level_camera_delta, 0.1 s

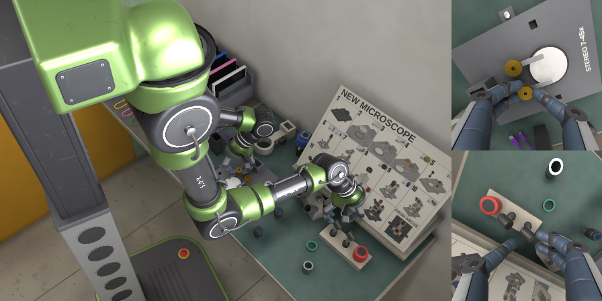R 333 1147 665, 0 100 0, -98 0 18, 30, tips 0 -24 146, 12 23 147, -12 23 146. L 39 1224 899, 0 100 0, -98 0 -21, 16, tips 0 17 144, 12 -15 146, -12 -16 146. Base. Camera 1991, 0 78 63, 100 0 0

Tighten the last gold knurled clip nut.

R500500500500500500499t500500500i500501500m500500500 L501499501500500500485t500492497i500506498m500505498 B500500500
